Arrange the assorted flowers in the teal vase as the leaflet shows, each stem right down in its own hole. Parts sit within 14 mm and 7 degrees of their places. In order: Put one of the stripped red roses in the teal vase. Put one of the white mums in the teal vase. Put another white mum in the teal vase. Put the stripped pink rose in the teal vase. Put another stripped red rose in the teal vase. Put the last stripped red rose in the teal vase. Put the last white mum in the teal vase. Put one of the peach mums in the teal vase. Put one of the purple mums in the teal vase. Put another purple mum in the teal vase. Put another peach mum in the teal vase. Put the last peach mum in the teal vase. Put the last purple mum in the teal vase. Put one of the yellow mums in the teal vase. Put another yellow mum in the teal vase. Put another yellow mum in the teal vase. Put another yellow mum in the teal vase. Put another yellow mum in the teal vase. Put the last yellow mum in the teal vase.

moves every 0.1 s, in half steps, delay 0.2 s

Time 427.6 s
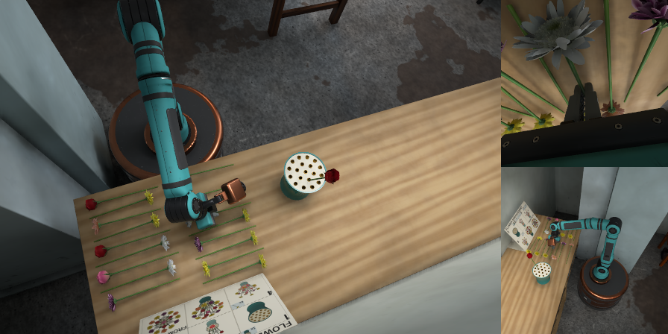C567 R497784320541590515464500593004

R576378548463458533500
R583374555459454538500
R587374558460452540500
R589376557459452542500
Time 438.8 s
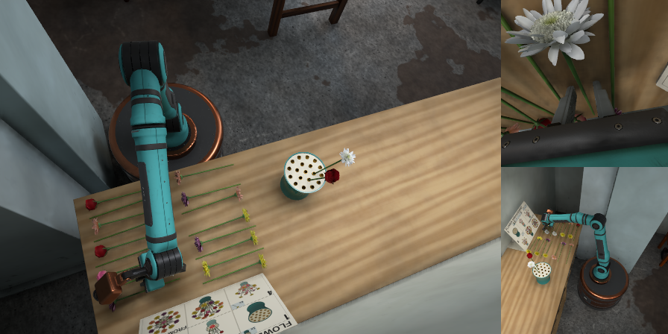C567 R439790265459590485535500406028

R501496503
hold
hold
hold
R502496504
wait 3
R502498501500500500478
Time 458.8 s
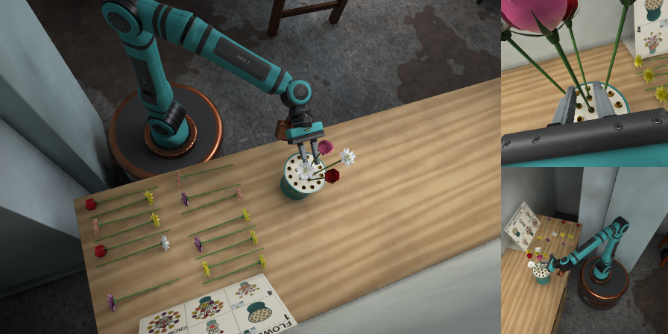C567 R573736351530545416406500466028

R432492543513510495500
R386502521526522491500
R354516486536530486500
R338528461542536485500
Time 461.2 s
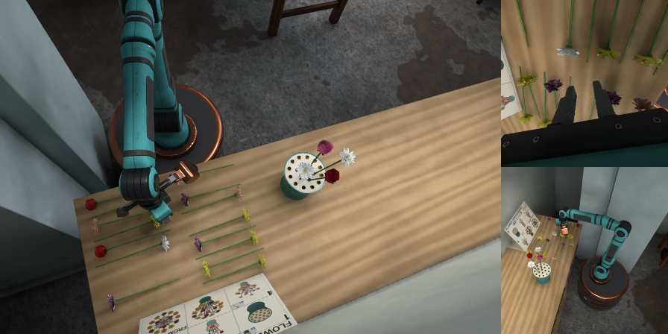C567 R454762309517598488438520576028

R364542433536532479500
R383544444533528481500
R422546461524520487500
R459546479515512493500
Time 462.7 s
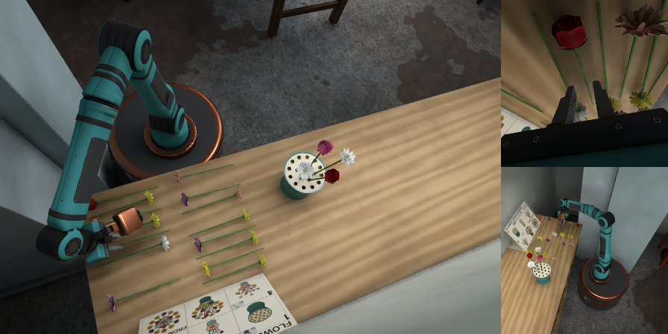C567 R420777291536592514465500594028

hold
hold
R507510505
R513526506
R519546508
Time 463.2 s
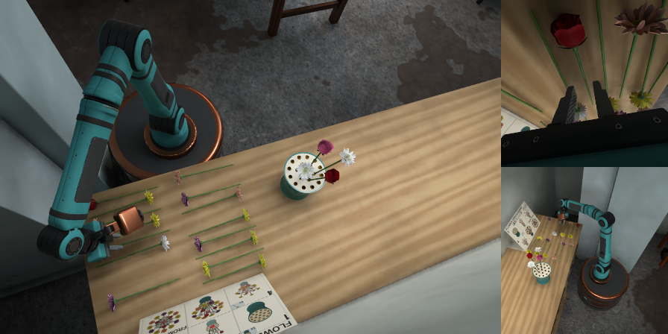C567 R421777292536592514465500594028

R523556509
R523554509
R520544509
R514530507
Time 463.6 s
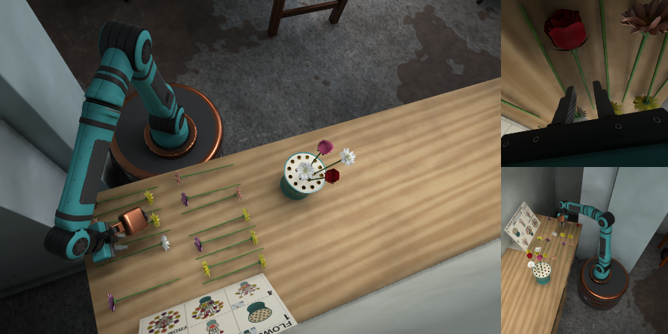C567 R423782292536592514465500594028

R508518506
hold
R502502504
hold
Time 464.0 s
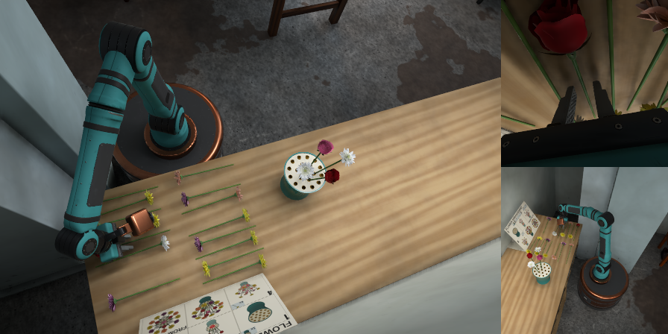C567 R426790293536592514465500594028

hold
hold
R501498503500500500479
hold
hold
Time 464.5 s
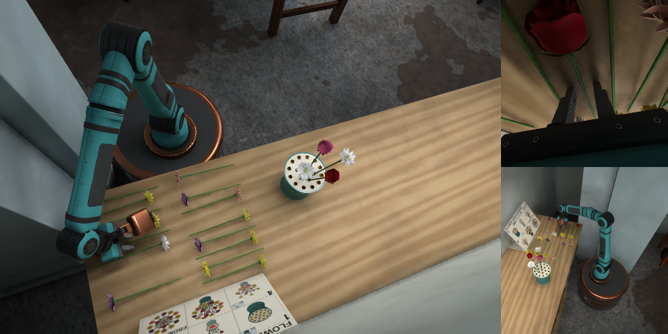C567 R426790294536592514465500594028

hold
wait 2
R499472502
R503446502
R519424508495496504500
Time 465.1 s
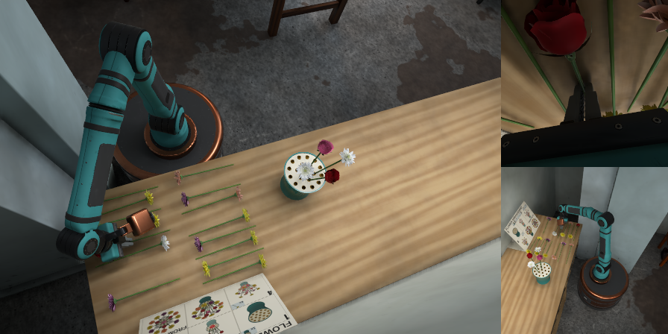C567 R426790294536592514465500594004

R541418518487492508500
R571418535479484512500
R596418552473476518500
R614418564468472522500
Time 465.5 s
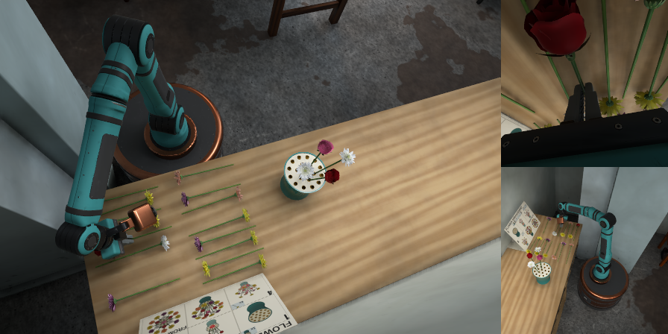C567 R430779295533594511462502593004

R624420571464468524500
R630424576461466524500
R632426577461464524500
R632428577460464523500
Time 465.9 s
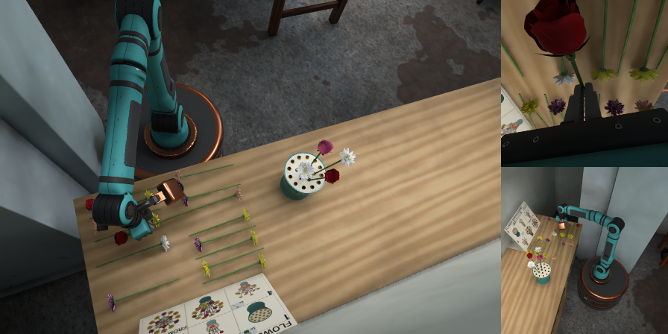C567 R448767305520598498447512584004

R632428577461464522500
R630430576464464521500
R627432573465466519500
R622434570466466518500
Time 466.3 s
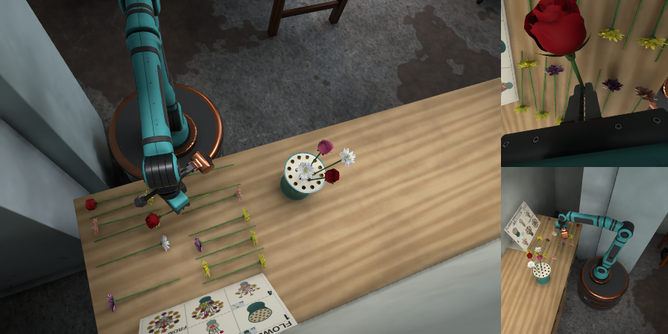C567 R470755317508597479429521567004

R619436568466466518500
R617438566469466517500
R616438564469468517500
R616438564469468517500
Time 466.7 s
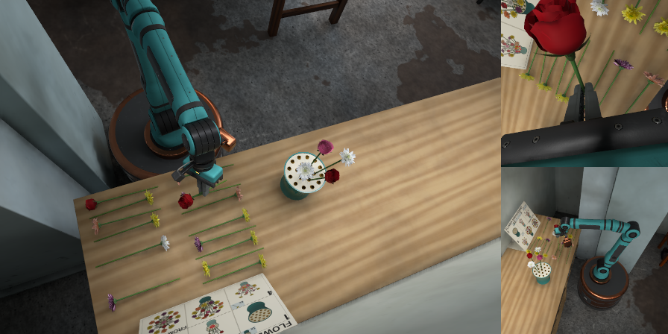C567 R487746327503593464417523551004

R618438565467468516500
R620438566466466518500
R623436568466466518500
R629436570466466518500
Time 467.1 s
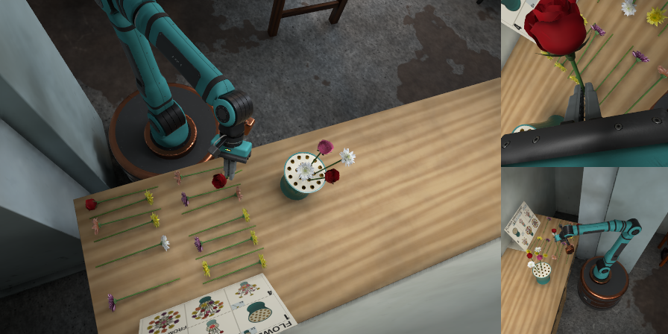C567 R509735338502584446406520528004

R635434572465464519500
R640432575462464520500
R645430576461462522500
R650434575459462520500
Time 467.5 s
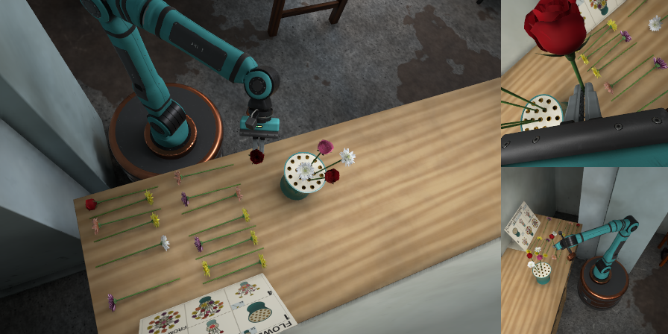C567 R530724350505572431401513506004

R655438571458462522500
R663452564456460521500
R666466552456460521500
R657488523459464518500
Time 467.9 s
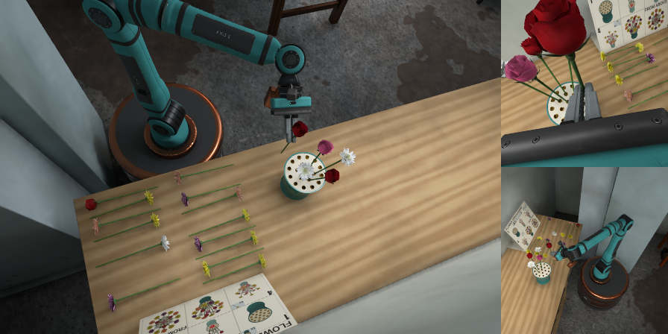C567 R554714361513555418401499483004

R638508498464470514500
R595526483474478509500
R552536480484486506500
R520528485
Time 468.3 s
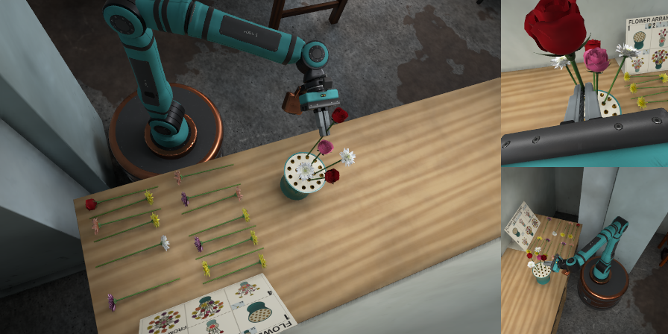C567 R577712366524540411406485468004

hold
hold
hold
hold
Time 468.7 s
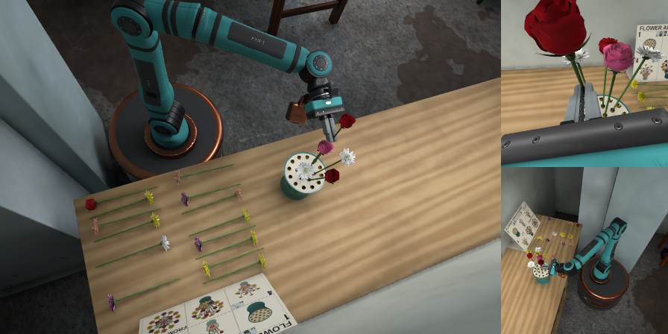C567 R584717363528534410409480464004

hold
hold
R496498499
R494498498
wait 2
R496496499
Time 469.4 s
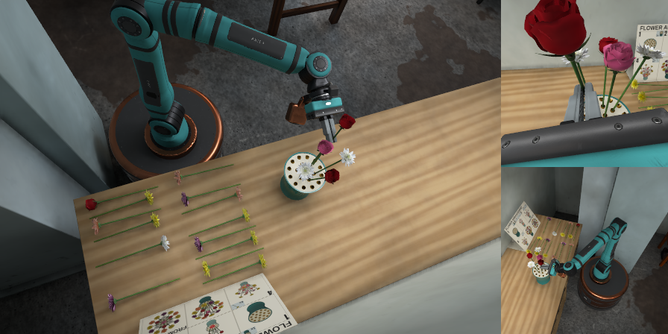C567 R584717363528534410409480464004

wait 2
R495500504
R493506503
R492518502
R491532496
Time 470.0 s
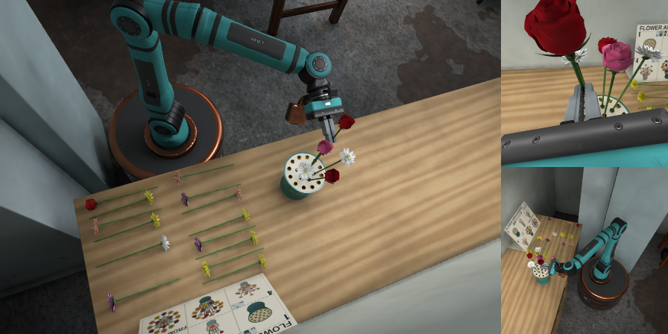C567 R584717363528534410409480464004

R488548492
R488558489
R487564491
R487560491
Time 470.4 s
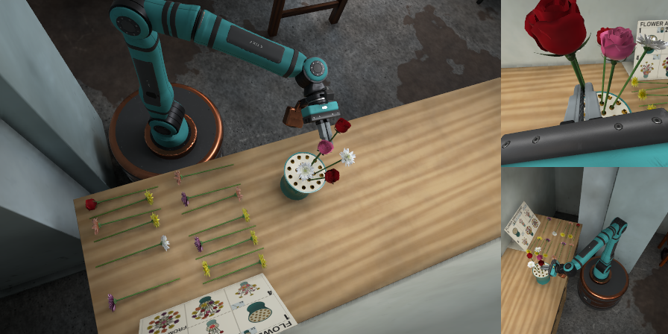C567 R582723362528534410409480464004

R490548493502500501500
R492530494
R495516497
hold
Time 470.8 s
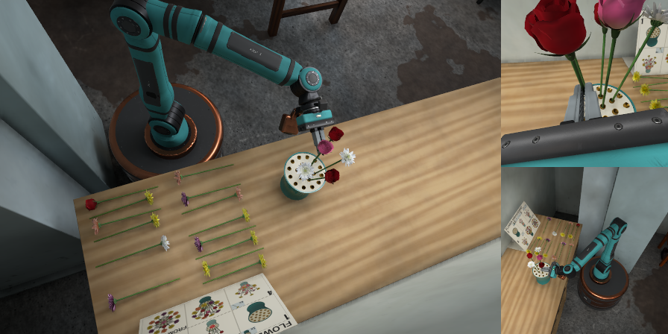C567 R581733360528535410409480464004

hold
hold
hold
R497496501500500500524
hold
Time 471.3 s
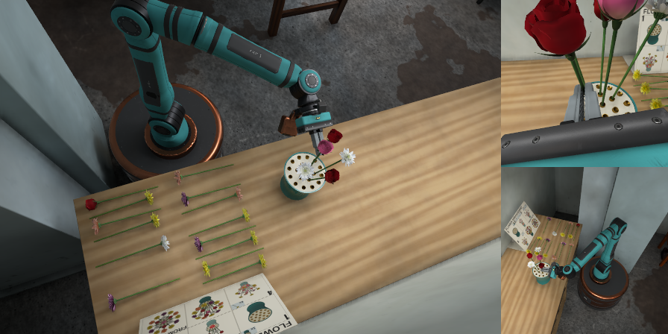C567 R581734360528535411409480464004

hold
hold
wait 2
R490494522
R478492543
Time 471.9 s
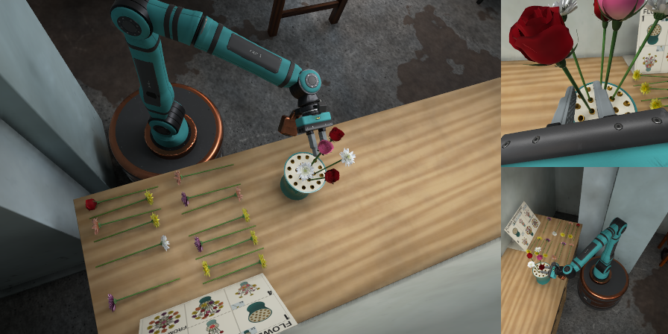C567 R581734360528535411409480464028

R443496551508506496500
R408504541518514491500
R368516515529524486500
R344526494537532482500
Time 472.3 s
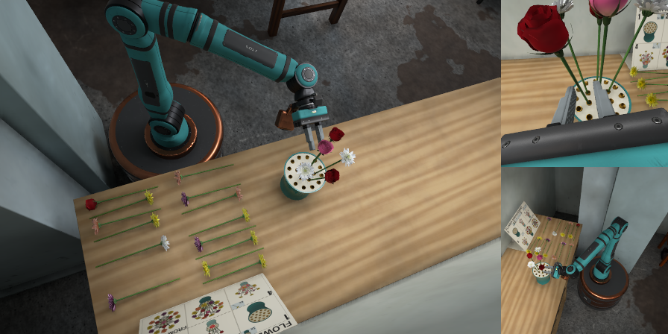C567 R578734365528536411409480464028

R329532476543536481500
R327534468545538480500
R325536464545538480500
R326536463545538480500
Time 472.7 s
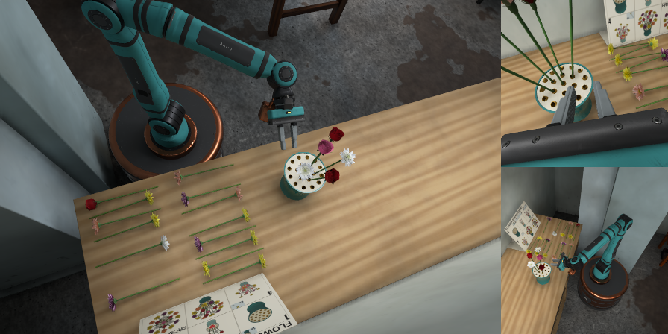C567 R551738364517552416402497479028

R331536463543540481500
R337534465543538481500
R346532466540538481500
R355528470537536482500
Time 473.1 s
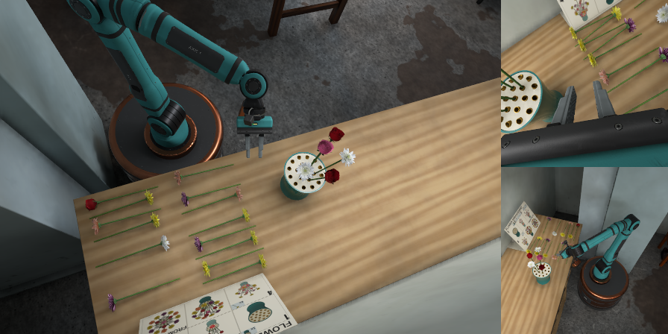C567 R527744359508568427400510498028

R364528472533534484500
R373526473530532484500
R380524473529530486500
R385522474526530487500
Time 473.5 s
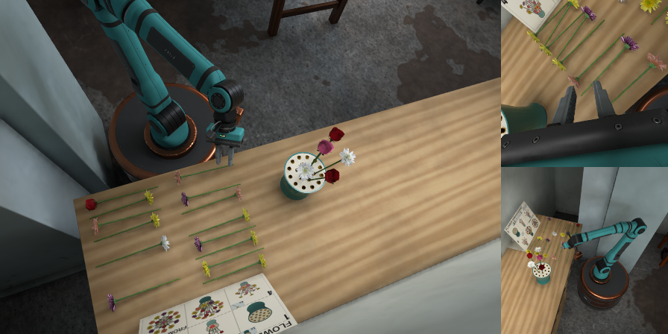C567 R500750353503583444405519523028

R389522474526528487500
R391522475526528487500
R392522476526528487500
R393522475525526488500
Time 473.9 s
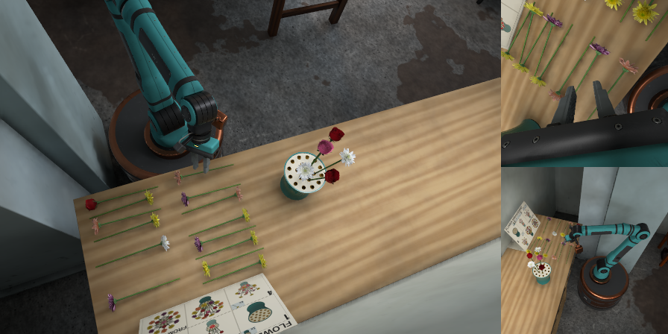C567 R481754349503591458411522541028

R393522475525526488500
R392522474525526485500
R389522474526528487500
R386522472527528485500
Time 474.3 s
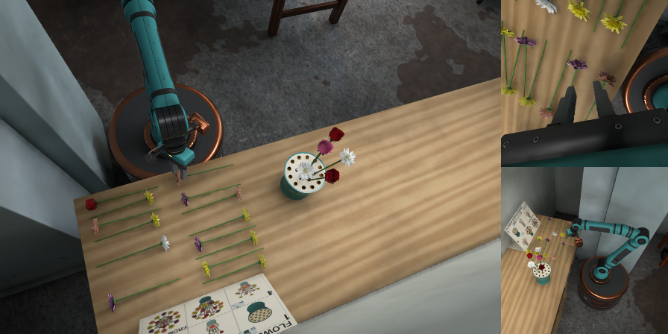C567 R464758345505596471420521557028

R381524471529530483500
R377526471529530483500
R371528469530530482500
R365528467534532480500
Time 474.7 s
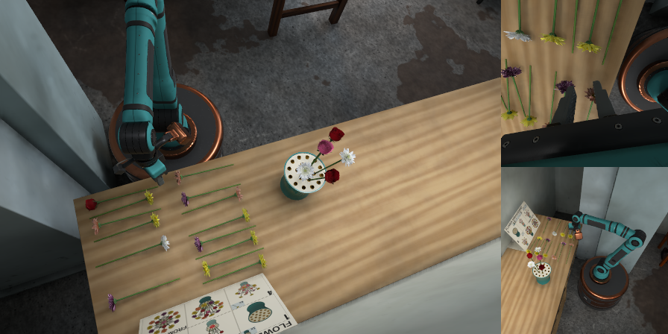C567 R446761340511598485433519572028

R356532466535534478500
R351536465538534477500
R359540468536534476500
R376542472532530478500
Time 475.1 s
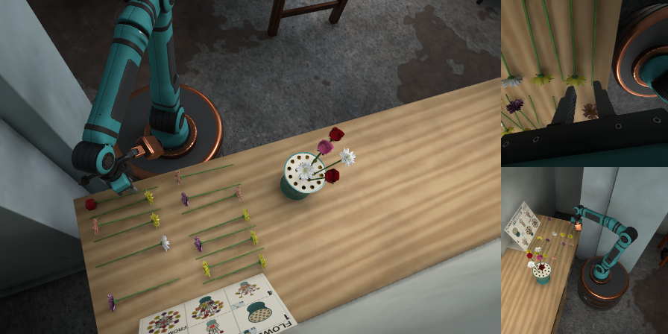C567 R424766335523597500449512585028

R415544482523522484500
R454544493515512493500
R484532499
hold
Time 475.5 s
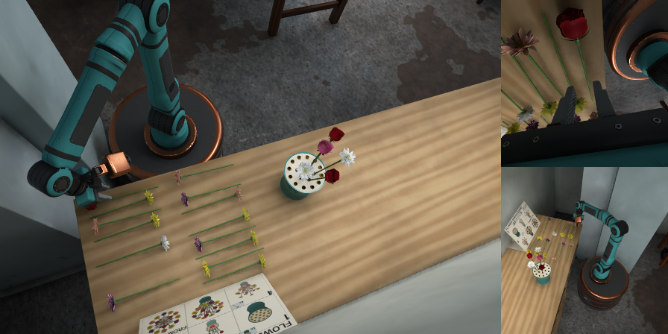C567 R406773331535593512464502593028

hold
R499500502500500500500
hold
hold
